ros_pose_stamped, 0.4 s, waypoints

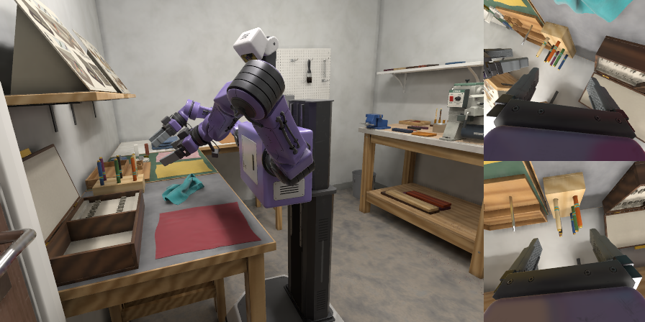R 473 -238 190, 81 15 -57, -18 98 0, 94. L 405 -26 180, 75 -49 -44, 37 86 -34, 94. Base. Camera 369 905 376, -22 -94 -26, -97 24 -5
right_pose: {position: {x: 0.4731, y: -0.2380, z: 0.1896}, orientation: {x: -0.077, y: 0.884, z: 0.042, w: 0.459}}
right_gripper: {position: 0.0940}
left_pose: {position: {x: 0.4050, y: -0.0258, z: 0.1801}, orientation: {x: 0.085, y: 0.845, z: -0.246, w: 0.468}}
left_gripper: {position: 0.0940}
base: {forward: 0.0000, left: 0.0000, turn_left: 0.000}

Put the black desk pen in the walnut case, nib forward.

right_pose: {position: {x: 0.4923, y: -0.2388, z: 0.1876}, orientation: {x: -0.077, y: 0.885, z: 0.043, w: 0.457}}
right_gripper: {position: 0.0729}
left_pose: {position: {x: 0.4090, y: -0.0233, z: 0.1756}, orientation: {x: 0.085, y: 0.846, z: -0.245, w: 0.467}}
left_gripper: {position: 0.0659}
